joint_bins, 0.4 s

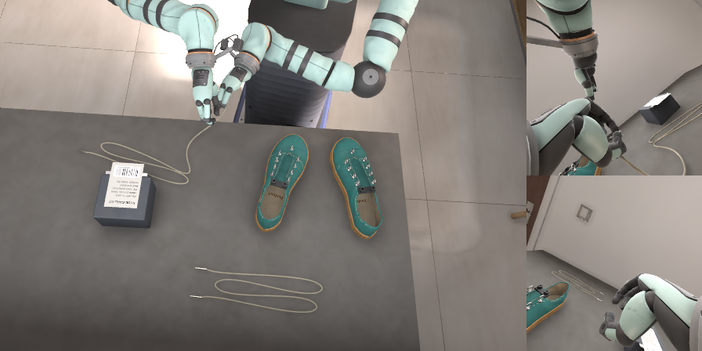R joints 63 57 -41 118 59 -79 96, 577 -119 203, 33 34 -88, 94 0 35, 7, tips 15 25 91, 15 53 92, 5 37 62. L joints 72 12 -73 102 19 -109 130, 499 -137 123, 62 -26 -74, -76 1 -65, 0, tips 15 -32 91, 16 -44 92, 5 -37 56. Torso joints 211. Base. Camera 1024 46 1014, -39 -3 -92, -23 97 6

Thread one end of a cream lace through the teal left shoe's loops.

128 128 128 128 128 128 128 22 128 128 128 128 128 128 128 128 128 128 128 128 128 128 128 128 1 128 128 128 128 128 128 128 128 128 128 130 164 118
